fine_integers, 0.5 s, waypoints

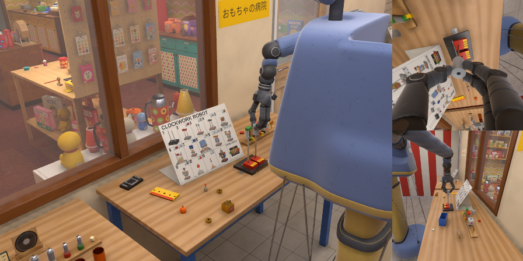R 531 -358 220, 9 22 -97, -91 42 1, 19, tips 0 -21 176, 15 19 178, -15 21 178. Base. Camera -388 1111 1000, 60 -68 -42, -76 -65 -5
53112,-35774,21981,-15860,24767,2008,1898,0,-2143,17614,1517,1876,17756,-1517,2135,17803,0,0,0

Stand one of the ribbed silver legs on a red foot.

53127,-35696,20357,-15849,24754,2002,394,0,-719,17097,1517,774,17357,-1517,1019,17480,3,-4,2
